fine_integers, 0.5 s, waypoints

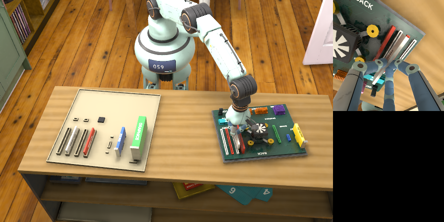R 584 353 83, 0 0 -100, 17 -99 0, 1, tips 0 -11 145, 4 5 145, -6 6 143. Base. Camera 1472 191 1176, -67 -9 -74, -9 100 -4
58423,35286,8306,31277,2655,2,76,0,-1085,14518,355,536,14508,-556,557,14299,0,0,0

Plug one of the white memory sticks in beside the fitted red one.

58524,35328,7674,31307,2655,41,5451,0,2784,11244,-3627,-2084,9013,3179,-1863,9594,-1,-15,1
